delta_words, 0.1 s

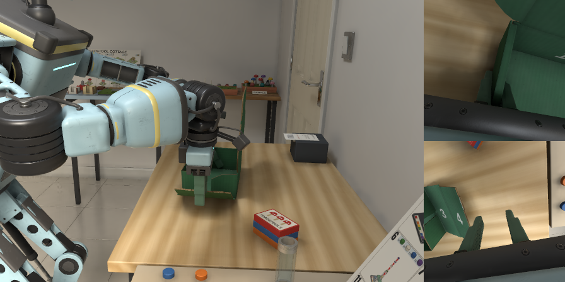R -15 342 733, 1 100 10, -8 10 -99, 40. L 34 414 1123, 52 85 -5, -9 0 -100, 10. Base. Camera 437, 1 29 96, 100 -2 0

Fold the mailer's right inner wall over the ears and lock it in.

R right 3 down 29 away 14 cw 2 L right 1 down 12 near 2 tipaway 1 ccw 1 tipright 1 close 2 B500500500
